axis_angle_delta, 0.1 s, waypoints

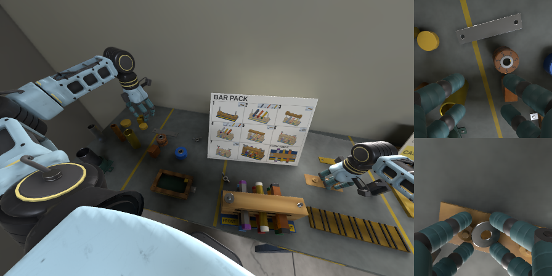R 568 -299 18, 5 -9 -99, -48 87 -11, 17, tips 18 -19 132, 19 14 130, -19 15 130, -19 -18 131. L 400 511 181, 0 0 -100, 1 -100 0, 38, tips 19 27 131, 19 -26 131, -19 -27 131, -19 27 132. Base. Head 29 50. Camera 120 39 578, 57 31 -76, 48 -88 0

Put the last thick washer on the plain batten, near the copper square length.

right position: -0.1 0.2 -0.3; rotation: -0.07 0.94 0.33 0.2; gripper: 2.6; thumb: 0.0 0.1 -0.1; index: 0.0 1.0 0.3; middle: 0.0 1.0 0.3; ring: 0.0 0.1 0.0
left position: 0.1 0.0 0.0; gripper: 3.8; thumb: 0.0 0.0 0.0; index: 0.0 0.0 0.0; middle: 0.0 0.0 0.0; ring: 0.0 0.0 0.0
base: 0.0 0.1 0.0
